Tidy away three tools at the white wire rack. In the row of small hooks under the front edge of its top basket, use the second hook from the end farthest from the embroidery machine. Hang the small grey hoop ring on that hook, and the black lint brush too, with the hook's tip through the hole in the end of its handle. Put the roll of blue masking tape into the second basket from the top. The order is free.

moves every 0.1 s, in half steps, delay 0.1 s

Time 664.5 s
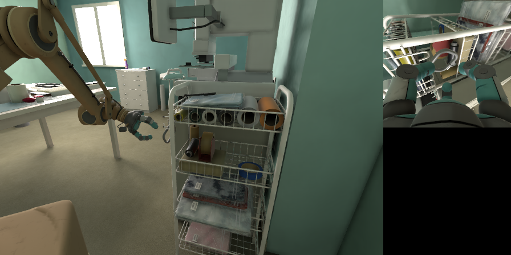C521 R455574441589545491470572562050t500464619i530517620m469518620e407488366

R499438479542540512500
R505436478541540513500
R508436478539540512500
R511436478539540512500
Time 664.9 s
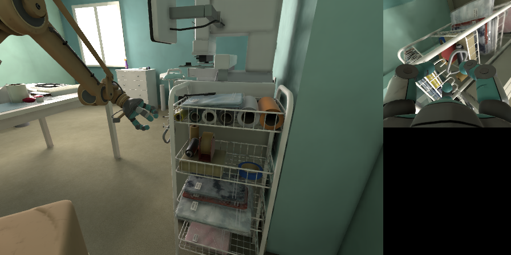C521 R455561437580558481486547587052t500463619i531518620m469518620e409477359

R514434477541540513500
R516434477541540513500
R519436477539542512500
R522438479539542512500
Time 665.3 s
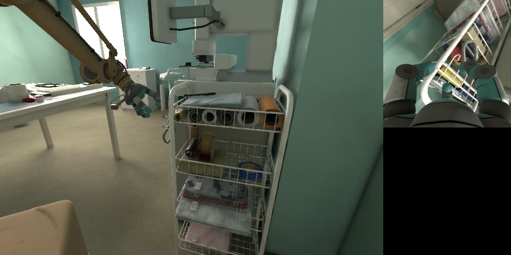C521 R458548432568570478511520597052t500463619i531518620m469518620e412466350

R524440481539542512500
R522442482541542510500
R527444483541542510500
R530448486539542512500
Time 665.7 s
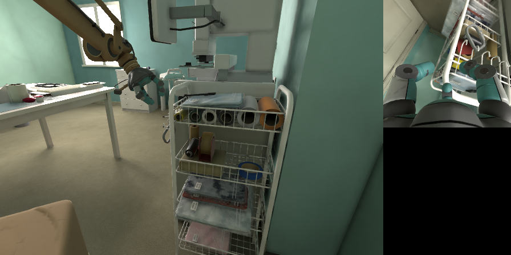C521 R463536428555582481540494591052t500463619i531518620m469518620e416457340

R531450487538542513500
R535454490537542512500
R537458489538542511500
R542464493538544511500
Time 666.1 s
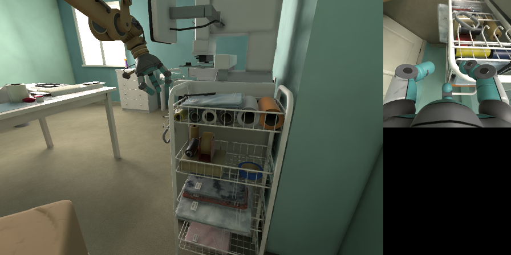C521 R470526426542590490567476570052t500463619i531518620m469518620e419451331

R544470497537544512500
R550476502535544514500
R553480505534544512500
R555484512534546512500
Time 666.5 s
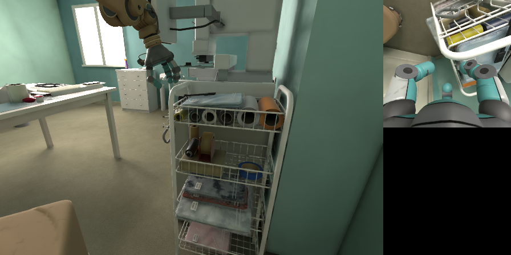C521 R479520426532595502587469538052t500463619i531518620m469518620e422449326

R557490519534546512500
R559494526531548513500
R560498534529550511500
R561502545528550513500
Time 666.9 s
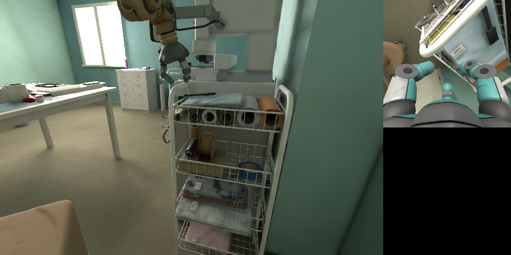C521 R491518430526596514597474498052t500463619i531518620m469518620e428450326

R561506555525550513500
R562510569521552515500
R560516578518552515500
R557524578515546513500
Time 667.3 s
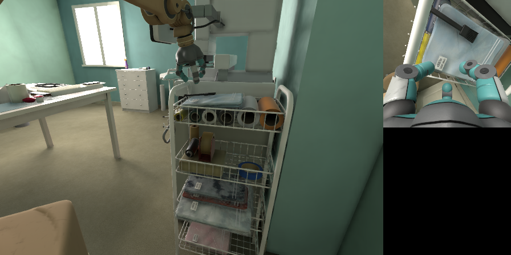C521 R504519443523595521590488459052t500463619i531518620m469518620e436459336

R549530572512540510500
R537534559508530506500
R525536544505518504500
R515530526503508503500
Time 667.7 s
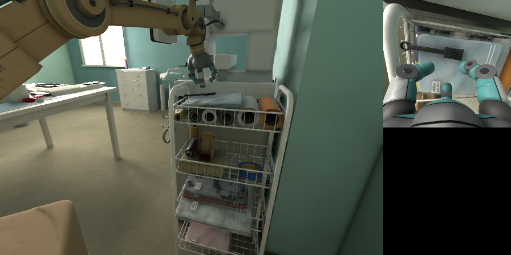C521 R513526457521595522577497436052t500463619i531518620m469518620e446479350

R508522512502504501500
R505510504
hold
R500500500
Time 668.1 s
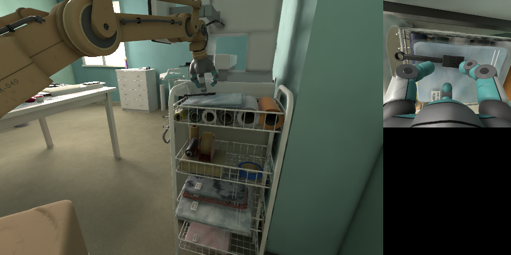C521 R515530460521595522575499434052t500463619i531518620m469518620e448487354

hold
hold
R503506505501500496500
R507516514502498494500
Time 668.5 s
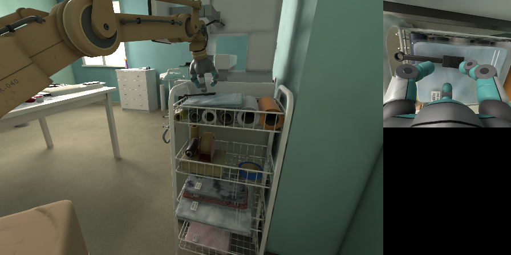C521 R515530460521595522575498434052t500463619i531518620m469518620e448487354

R511526522504498493500
R512532523504498493500
R510530516502498494500
R508526509501498496500
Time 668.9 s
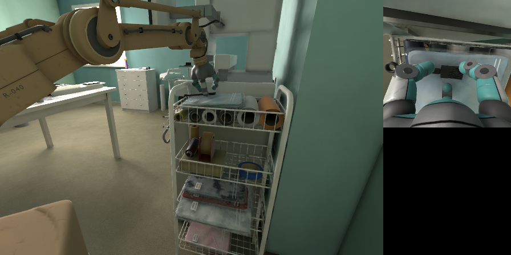C521 R517536464526593524576496435052t500463619i531518620m469518620e449491356

R505520504
R503516503
R502512501
hold
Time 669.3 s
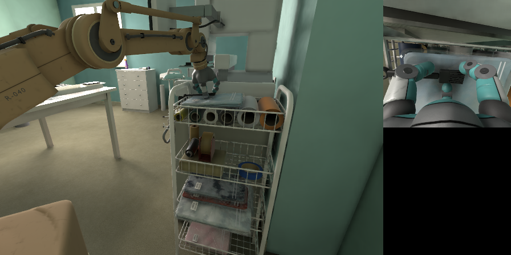C521 R518539465527593524576495435051t500463619i531518620m470517619e449494357

Rm498501501
Rt500501500i498499500m499500501
Rt500504500i495497500m503499501
hold
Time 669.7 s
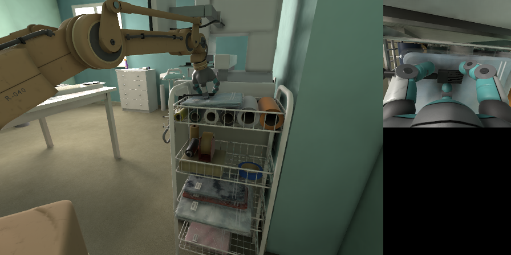C521 R518539465527593524576495435050t500464619i531518620m470517619e449494357

Rt500505500i495497500m503498501
Rt500505500i495497500m503498501
Rt500505500i495497500m503498501
Rt500505500i495497500m504498500
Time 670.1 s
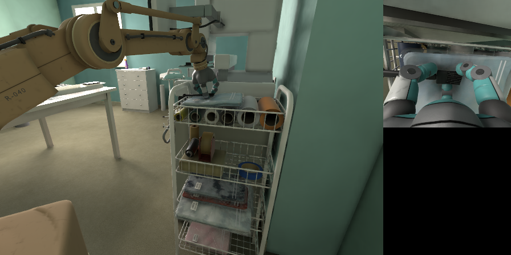C521 R518539465527593524576495435040t500469620i525515620m474515619e449494357

Rt500505500i495497500m501500500
Rt500502499i497498498m503498499
Rt500505498i494496496m507496497
Rt500506497i493496495m508495496
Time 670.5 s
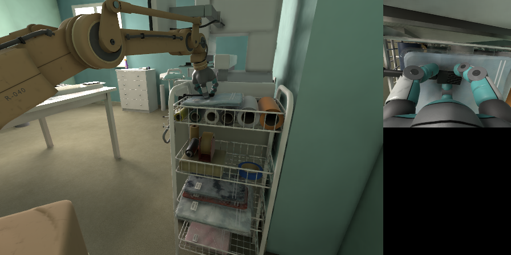C521 R518539465527593524576495435035t500471620i522513620m474515620e449494357

Ri494496497
hold
hold
R497498503499500494500
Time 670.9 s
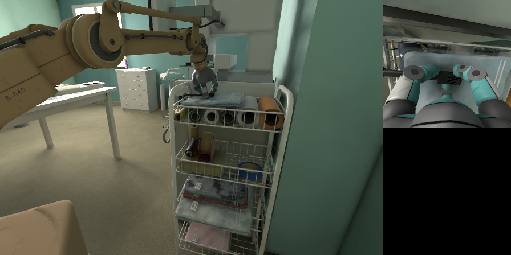C521 R518539465527593524576495435033t500473619i520512619m475515620e449494357

R494490501496502489500
R495480493496502489500
R500470482496502492500
R510462466498502499500
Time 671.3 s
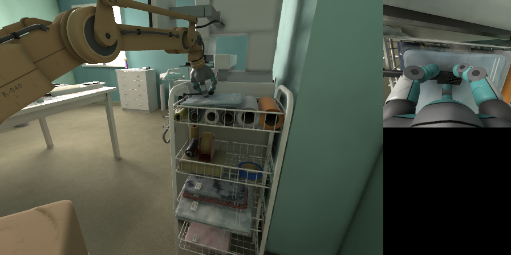C521 R517537464533592522575489435033t500473619i520512619m474515620e447491357

R517460457502500504500
R520464457505498507500
R518470463505498509500
R513478475504498508500
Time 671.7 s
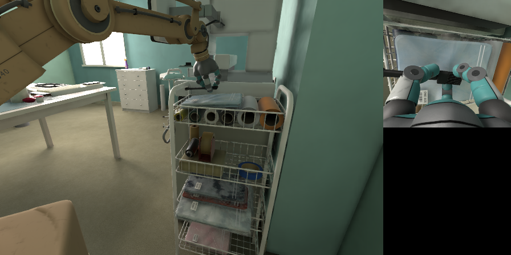C521 R521529456530592523576492435033t500473619i520512619m474515620e447481351

R511486483503498505500
R505494491
hold
hold
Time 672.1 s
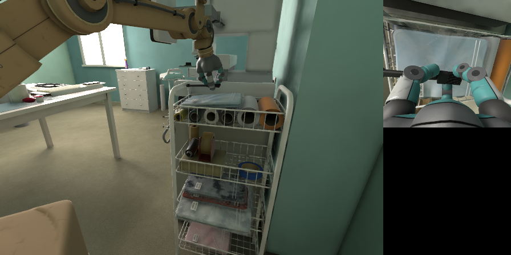C521 R523527453527593525576495436033t500473619i520512619m474515620e448478348

hold
R499494492500492500500
R498488480500482500500
R497480466500470497500
R492476460500460497500
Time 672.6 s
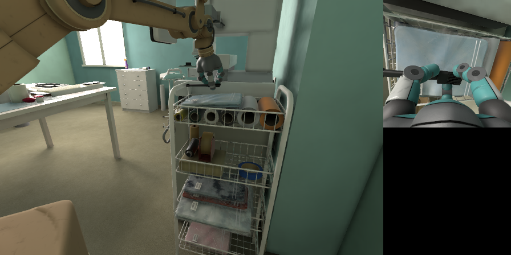C521 R522526451525593527580495440033t500473619i520512619m474515620e448475346

R483472452498450496500
R474472450498444496500
R463476451497442495500
R457480454497442495500
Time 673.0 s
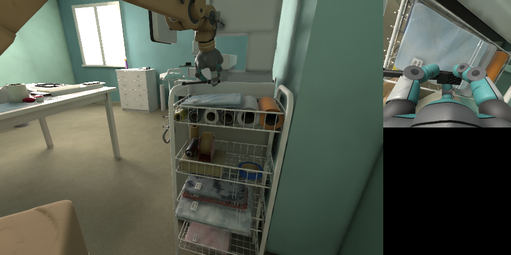C521 R519521442518592534595492471033t500473619i520512619m474515620e445464336

R448482459494440495500
R440486463494440492500
R430492468494442492500
R425494472494442492500
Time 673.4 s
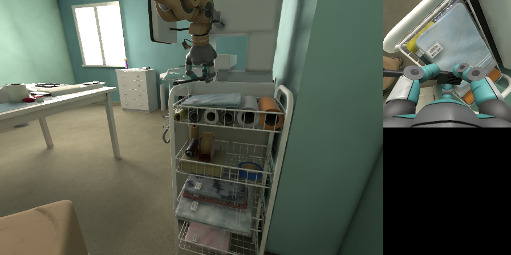C521 R509517433508593536598487513033t500473619i520512619m474515620e439455327

R421498476492442491500
R417504481490442490500
R412508487490442490500
R412512490490442490500
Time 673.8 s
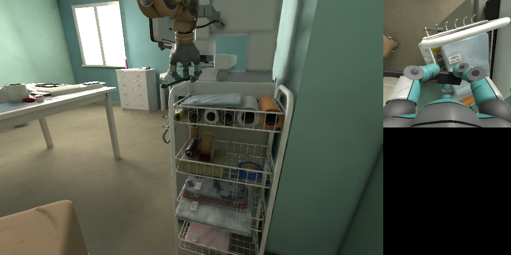C521 R492517428500594533583482553033t500473619i520512619m474515620e432449321

R413516493490442490500
R416520498490444490500
R421522502490444490500
R424524504489444488500
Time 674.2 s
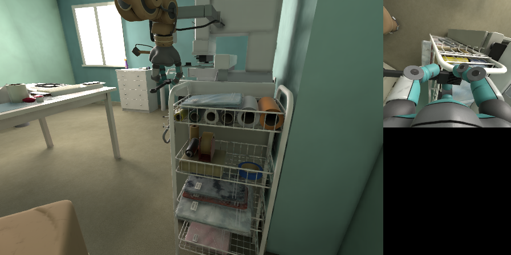C521 R474520426496597526553480583033t500473619i520512619m474515620e426446319

R430528507489442488500
R435532509488444490500
R444534511488444490500
R450534513488444490500
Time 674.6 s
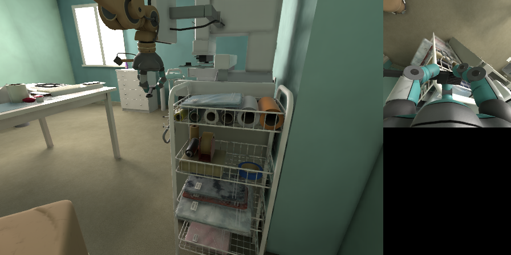C521 R459527427495599516513485598033t500473619i520512619m474515620e422447321

R455536517486444491500
R462540518485444490500
R468542520485444490500
R471544523485444493500
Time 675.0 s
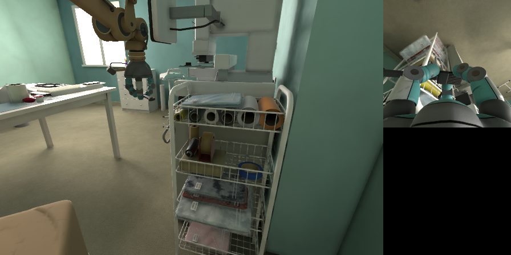C521 R450534430499600505472495596033t500473619i520512619m474515620e420450328

R475548524485444493500
R481552526484444492500
R486554530485444490500
R492560532485444490500
